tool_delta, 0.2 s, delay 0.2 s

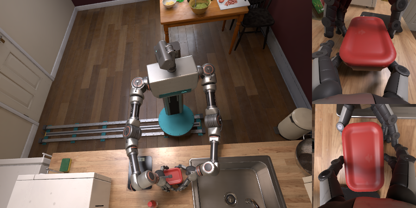R -93 1223 146, 46 88 13, 17 6 -98, 92, tips 0 -57 146, 23 79 145, 0 53 146, -23 78 145. L -45 1259 151, -90 41 -14, -16 0 99, 73, tips 0 51 145, 23 -77 145, 0 -40 146, -23 -77 145. Base. Camera 2205, -12 86 49, 99 14 0

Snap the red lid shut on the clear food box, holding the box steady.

R497501506493500496485t500513501i500501500m500478499 L499499499500500500485t500488499i500499500m500515498r500499500 B500500500
